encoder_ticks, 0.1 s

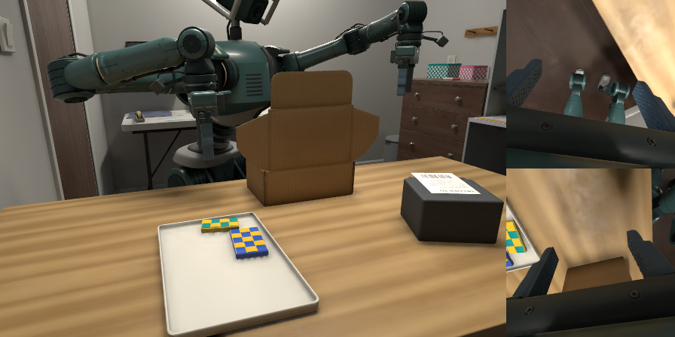R joints 91 114 -75 135 -78 101 -23, 221 -424 117, 1 1 -100, -71 70 0, 84. L joints 111 28 -95 76 -73 99 -131, 522 144 202, 0 0 -100, 0 -100 0, 110. Torso joints 302. Base. Camera 681 -991 288, -50 82 -29, 86 51 -2
3085,3348,1198,3589,1158,3194,1788,84,3308,2363,973,2918,1214,3177,563,110,302,0,0,2048

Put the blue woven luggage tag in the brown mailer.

3053,3280,1174,3471,1108,3170,1743,88,3308,2363,973,2918,1214,3178,563,110,301,0,0,2048
